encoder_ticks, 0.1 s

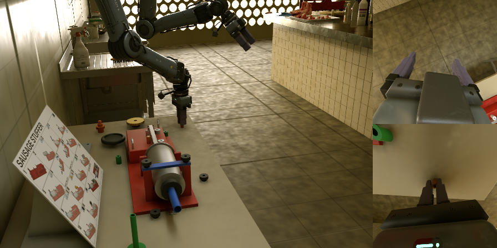R joints 11 -2 -74 60 -23 -63 49, 204 91 30, 0 0 -100, -71 71 0, 13. L joints -15 7 0 125 -2 -70 3, 466 275 347, 64 6 -77, -3 -99 -10, 94. Torso joints 726. Base. Camera 750 -1401 643, -31 88 -37, 95 32 -4
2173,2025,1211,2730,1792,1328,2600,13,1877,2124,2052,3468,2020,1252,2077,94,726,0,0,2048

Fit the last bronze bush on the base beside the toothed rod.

2169,2033,1219,2757,1782,1310,2604,0,1877,2124,2051,3468,2020,1252,2077,94,726,0,0,2048
